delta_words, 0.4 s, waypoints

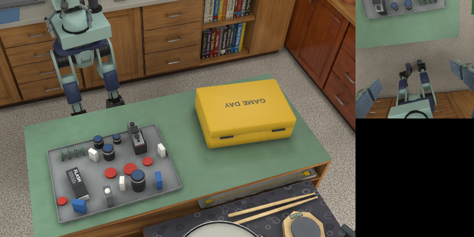R -408 965 1345, 0 100 0, -89 0 -45, 138. Base. Camera 2294, 2 74 67, 100 -2 0

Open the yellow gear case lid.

R near 1 B544566481
